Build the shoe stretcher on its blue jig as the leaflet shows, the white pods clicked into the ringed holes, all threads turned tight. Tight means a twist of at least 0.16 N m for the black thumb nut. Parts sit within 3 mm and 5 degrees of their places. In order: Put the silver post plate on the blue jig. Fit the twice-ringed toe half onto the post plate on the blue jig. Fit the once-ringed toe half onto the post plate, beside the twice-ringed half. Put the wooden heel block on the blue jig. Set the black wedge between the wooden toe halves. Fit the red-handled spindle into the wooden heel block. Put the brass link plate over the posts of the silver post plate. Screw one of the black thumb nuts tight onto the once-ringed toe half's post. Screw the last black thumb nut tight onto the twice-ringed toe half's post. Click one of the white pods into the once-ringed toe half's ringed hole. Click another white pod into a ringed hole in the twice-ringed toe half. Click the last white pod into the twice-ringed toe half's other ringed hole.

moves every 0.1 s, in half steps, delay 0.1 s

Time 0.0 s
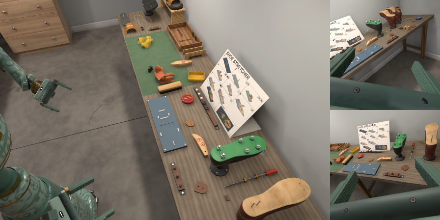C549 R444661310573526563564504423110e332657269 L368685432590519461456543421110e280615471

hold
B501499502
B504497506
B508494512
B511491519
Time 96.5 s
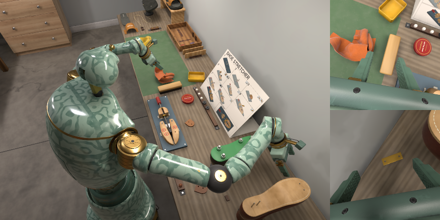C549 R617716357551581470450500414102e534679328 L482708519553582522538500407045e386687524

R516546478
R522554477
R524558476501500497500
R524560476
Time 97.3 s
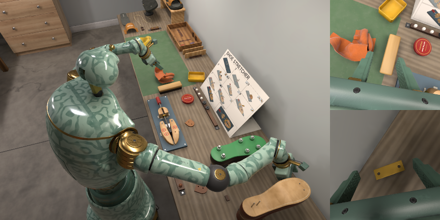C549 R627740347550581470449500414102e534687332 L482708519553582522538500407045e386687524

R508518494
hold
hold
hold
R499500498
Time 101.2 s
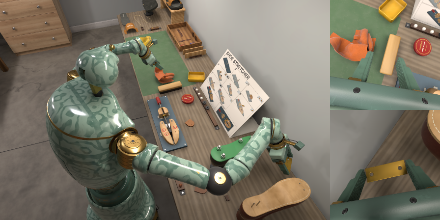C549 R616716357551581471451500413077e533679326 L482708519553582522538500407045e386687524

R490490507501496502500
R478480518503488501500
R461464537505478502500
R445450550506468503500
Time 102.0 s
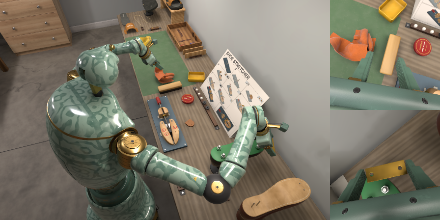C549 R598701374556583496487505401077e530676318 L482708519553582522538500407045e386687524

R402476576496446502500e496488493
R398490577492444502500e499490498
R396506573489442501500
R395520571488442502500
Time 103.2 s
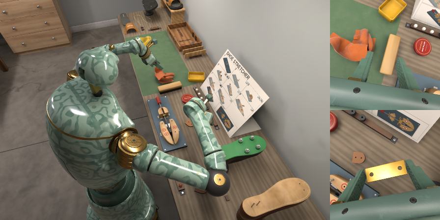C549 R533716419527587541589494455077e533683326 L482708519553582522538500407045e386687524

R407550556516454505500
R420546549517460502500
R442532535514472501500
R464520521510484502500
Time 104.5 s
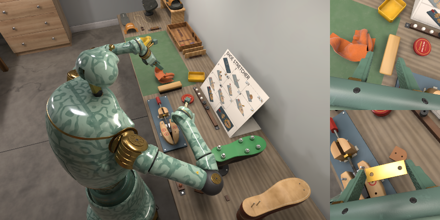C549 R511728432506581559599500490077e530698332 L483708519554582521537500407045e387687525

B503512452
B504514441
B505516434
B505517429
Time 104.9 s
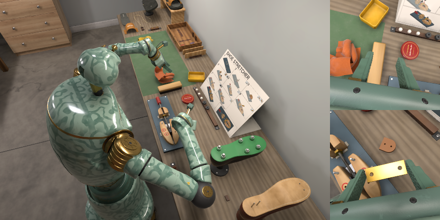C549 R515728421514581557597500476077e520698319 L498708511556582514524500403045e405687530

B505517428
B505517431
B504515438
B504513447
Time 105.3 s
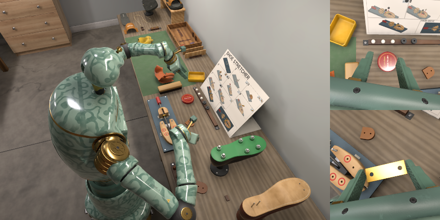C549 R518728403526581553590500456077e500698303 L521708495558582501502500400045e434687534

B503510458
B502507471
B501504486
hold
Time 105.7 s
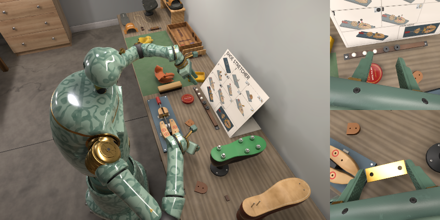C549 R517728393533581549583500444077e487698296 L533708483557582494489500401045e451687533

hold
hold
hold
R492496511498494501500
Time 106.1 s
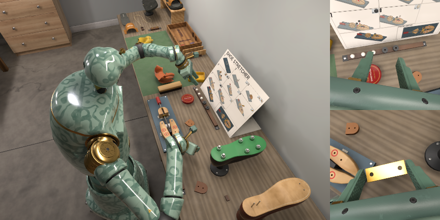C549 R517728392533581549583500444077e487698295 L534708482557582493489500401045e452687533

R483494527496486500500
R467490554491474500500
R454486576489462501500
R443486593491452500500
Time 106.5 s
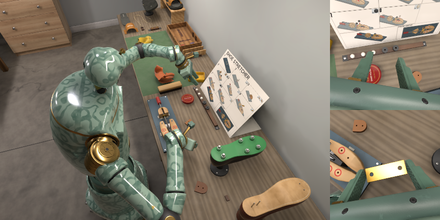C549 R514727398528583549588498453077e492698301 L533708482557582493489500401045e452687533

R438488601495446498500
R435498604500442500500
R435512604506444503500
R439524594510450506500
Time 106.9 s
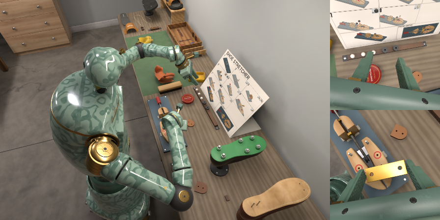C549 R499726423504585553600497497077e503701327 L534708482557582493489500401045e452687533

R449528579512458505500e489552565
R466528552511472503500
R484524525505488502500
R495514507503496501500
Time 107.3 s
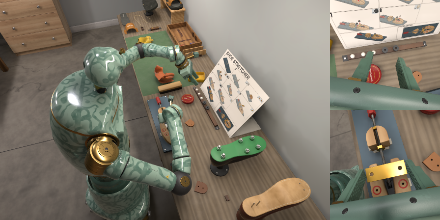C549 R490731437487581557597500523077e502708337 L534708483557582493489500401045e452687533

R498504501
hold
hold
R499502498
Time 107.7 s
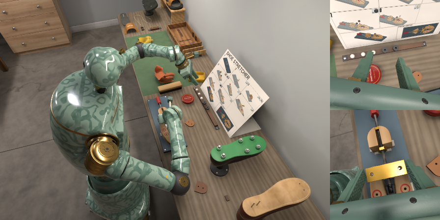C549 R489733438486581557597500525077e501710337 L534708482557582493489500401045e452687533

R497506499
R498510501
R498510501500502500500
R500510500
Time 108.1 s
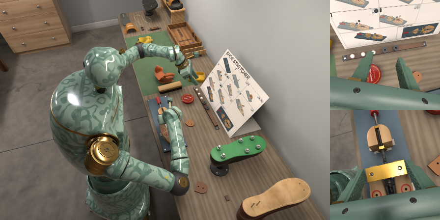C549 R489735438486581557597500524077e500711337 L534708482557582493489500401045e452687533

R499510498
R499510498
R499510498
R500510500
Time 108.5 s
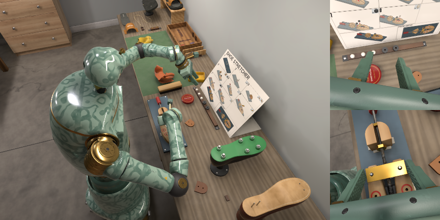C549 R489738438486581557597500524077e499712337 L534708482557582493489500401045e452687533

R500510500
R497510499
R497510499
hold
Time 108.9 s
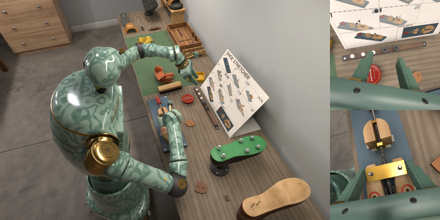C549 R489740438486581557597500524077e498714336 L533708482557582493489500401045e452687533

R500498500
hold
hold
hold
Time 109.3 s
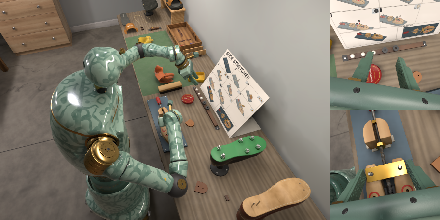C549 R489740438486581557597500524077e498714337 L534708482557582493489500401045e452687533

hold
hold
R499500498500500500510
R500500500500500500507
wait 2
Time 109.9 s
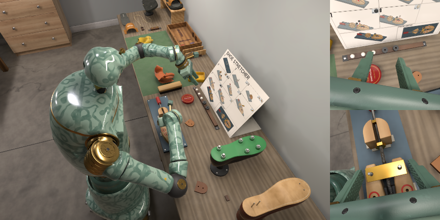C549 R489740438486581557597500524084e498714337 L533708482557582493489500401045e452687533

hold
hold
R497484499 L502502499492488502500
R499466498 L504506498483472507500
R502446495499502498500 L508510498473454510500
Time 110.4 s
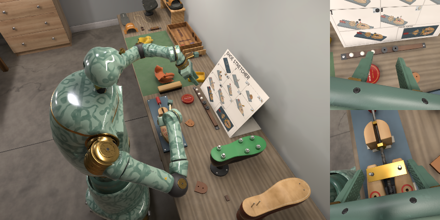C549 R489738438486581557597500524084e499713337 L534709482557582494495496400045e452687533

R509436482496508497500 L512514496465440512500
R523440449494522494500 L512516496462434513500
R539452416491536491500 L512516496464432512500
R548468393488546490500 L513516495464430510500
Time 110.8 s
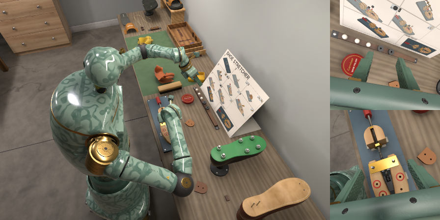C549 R493725431496583556599497512084e504703333 L536712482551586496540473413045e457687530

R552484384489552492500 L513518495464430510500
R555496381490554498500e467470400 L512518496466428509500
R556502380493556504500 L512518496466428509500
R556508380497554504500 L513518495468428508500
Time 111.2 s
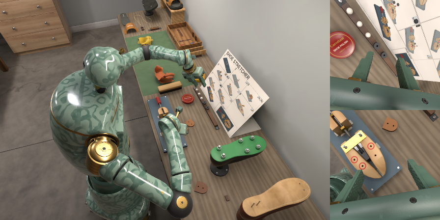C549 R504722405519587547596493474084e500693312 L539716481545589499580459455045e461686527

R557510382501550502500 L514520497468428508500
R558512383505548502500 L512520496471428509500
R557510386508546498500 L512522496472428510500
R554508392510540497500 L512524496473428512500
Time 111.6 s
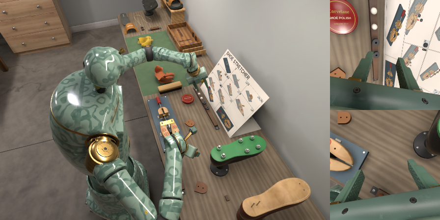C549 R519725377535585538577497436084e481688286 L543722480537593501591463520045e466686523

R550506406512534496500 L510528497474428516503
R536504431509524495500 L508528498477428517500
R521502459505514497500 L508530498480430517500
R510500481502508499500 L506534499482430521500
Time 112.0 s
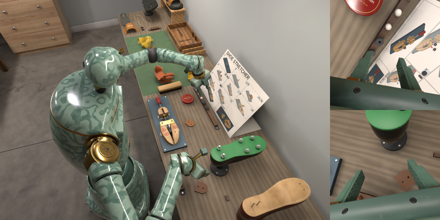C549 R526726362544582537564500423084e470684278 L545727479526597502573479565048e470685519

L505534497484430522500
L505538497490430523500
L505540497492434524500
L505536497495452516500
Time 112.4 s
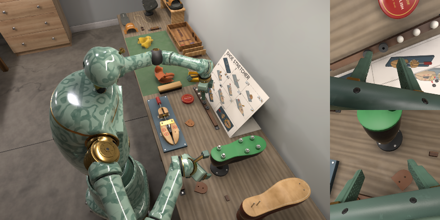C549 R527726360545582536562500422084e468683277 L546736479507600501531497595048e477685512

L502530499498472510500
L498518501500486504500
hold
hold
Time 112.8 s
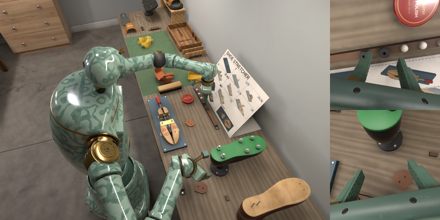C549 R527726361545582536562500422084e468683277 L547742479500600500512500599048e480686507

hold
L499514498500500500493
L499530498500500500491
L499536498
L499532498
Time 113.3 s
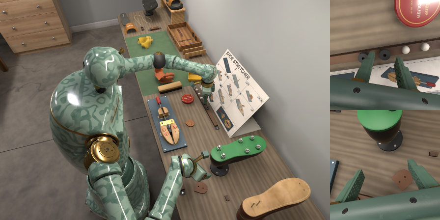C549 R527726361545582536562500422084e468683277 L547746478500600500512500599039e480689506

L499518498
hold
hold
L498498501499500498461
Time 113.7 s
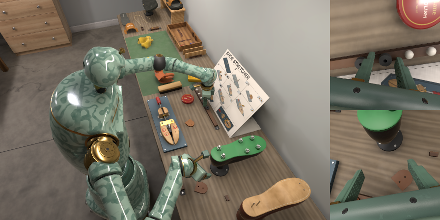C549 R527726361545582536562500422084e468683277 L547749478500600500512500599039e480690506

hold
hold
hold
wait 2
L499486498
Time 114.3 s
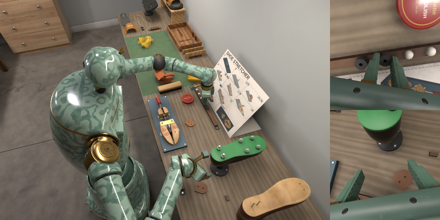C549 R527726361545582536562500422084e468683277 L546749478501600500512500599021e479690506

L499468498
L494446497
L485432488
L462428466500500496500
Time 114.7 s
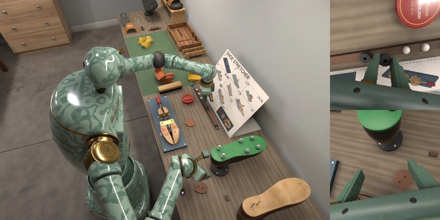C549 R527726361545582536562500422084e468683277 L546741478501600500512500599021e479687508

L438434447500500491500
L421442436500500491500
L413452433499500494500
L408462429498502496500
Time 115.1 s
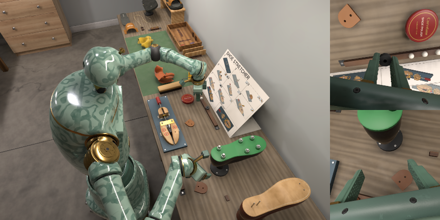C549 R527726361545582536562500422084e468683277 L532727466508600500512499599021e476680515

L403474427
L400492426499502507500
L400508426499500512500e517492482
L408520433499498512500e522502473
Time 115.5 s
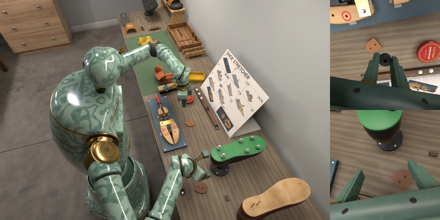C549 R527726361545582536562500422084e468683277 L509723448506600500513500599021e476673515

L423528444501498511500e523508470
L447530460500498509500e517512477
L470526477
L489514492
